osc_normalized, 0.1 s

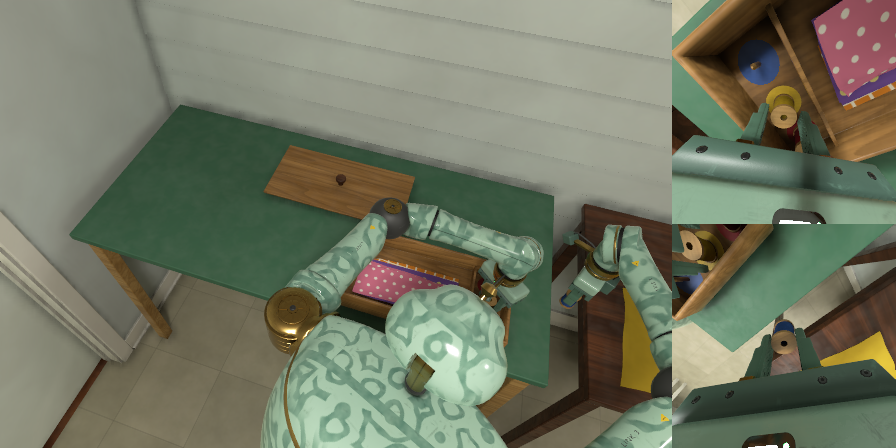R 645 -156 127, 0 0 -100, 100 -6 0, 31. L 553 -13 50, 0 0 -100, 36 93 0, 42. Base. Camera -96 -24 1035, 47 37 -80, 65 -76 3

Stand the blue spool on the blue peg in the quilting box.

[0.000, 0.000, 0.000, 0.000, 0.000, 0.000, 0.61, 0.000, 0.000, 0.000, 0.000, 0.000, 0.000, 0.15, 0.000, 0.000, 0.000]
